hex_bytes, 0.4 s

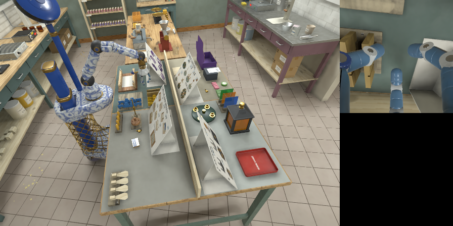R -278 982 1421, -1 100 1, 27 -1 96, 37, tips 0 -27 147, 23 13 146, -23 13 146. Base. Camera 1095, -4 70 72, 100 6 0

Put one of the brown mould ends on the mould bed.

4CD7179068287FE3BABB6800800800800800800800800800800800800
